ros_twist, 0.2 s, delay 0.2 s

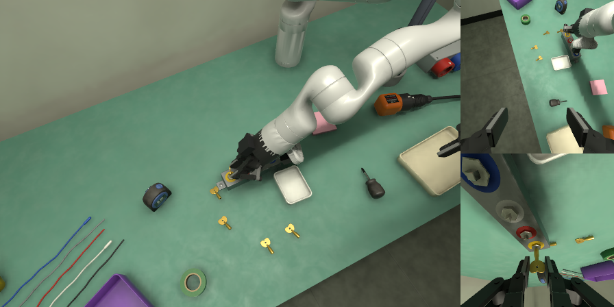R 564 -271 83, 36 -48 -80, 84 54 5, 24. L 507 109 309, 23 -33 -92, -81 -58 0, 85. Camera 814 -117 728, -38 -26 -89, -47 88 -6

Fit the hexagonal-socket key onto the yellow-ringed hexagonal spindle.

right_twist: {linear: {x: 0.000, y: 0.000, z: -0.013}, angular: {x: 0.00, y: 0.00, z: 0.00}}
right_gripper: {position: 0.014}
left_twist: {linear: {x: 0.000, y: 0.000, z: 0.000}, angular: {x: 0.00, y: 0.00, z: 0.00}}
left_gripper: {position: 0.085}
